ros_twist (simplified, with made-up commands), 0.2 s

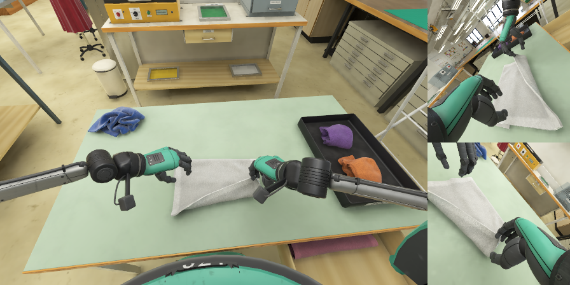R 327 -174 872, -3 -2 -100, 95 30 -4, 33, tips 15 23 124, 21 71 125, 4 71 125, -12 71 121, -27 73 109. L 372 67 880, 11 -25 -96, -38 88 -27, 33, tips 15 -23 124, 21 -71 125, 4 -71 125, -13 -71 121, -28 -73 109. Base. Head -6 49. Camera 99 -8 1377, 62 -7 -78, -10 -99 1

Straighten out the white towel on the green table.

right_twist: {linear: {x: 0.072, y: 0.004, z: 0.003}, angular: {x: 0.05, y: 0.01, z: -0.18}}
right_gripper: {position: 0.033}
right_thumb: {thumb_x: 0.000, thumb_y: 0.000, thumb_z: 0.000}
right_index: {index_x: 0.000, index_y: 0.000, index_z: 0.000}
right_middle: {middle_x: 0.000, middle_y: 0.000, middle_z: 0.000}
right_ring: {ring_x: 0.000, ring_y: 0.000, ring_z: 0.000}
right_little: {little_x: 0.000, little_y: 0.000, little_z: 0.000}
left_twist: {linear: {x: 0.062, y: -0.012, z: -0.006}, angular: {x: 0.06, y: 0.10, z: 0.54}}
left_gripper: {position: 0.034}
left_thumb: {thumb_x: 0.000, thumb_y: 0.000, thumb_z: 0.000}
left_index: {index_x: 0.000, index_y: 0.000, index_z: 0.000}
left_middle: {middle_x: 0.000, middle_y: 0.000, middle_z: 0.000}
left_ring: {ring_x: 0.000, ring_y: 0.000, ring_z: 0.000}
left_little: {little_x: 0.000, little_y: 0.000, little_z: 0.000}
cmd_vel: {linear: {x: 0.000, y: 0.000}, angular: {z: 0.00}}
head: {pan: 0.00, tilt: 0.00}
